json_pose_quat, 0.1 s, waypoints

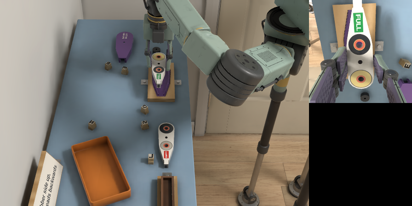R 544 -145 83, 0 0 -100, 94 -33 0, 41. Camera 858 862 914, -21 -70 -69, -96 28 0
{"arm": {"position": [0.544, -0.145, 0.083], "rotation": [0.001, -0.817, -0.577, 0.000], "gripper": 0.041}}

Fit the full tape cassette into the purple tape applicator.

{"arm": {"position": [0.536, -0.148, 0.071], "rotation": [0.001, -0.820, -0.572, 0.000], "gripper": 0.033}}
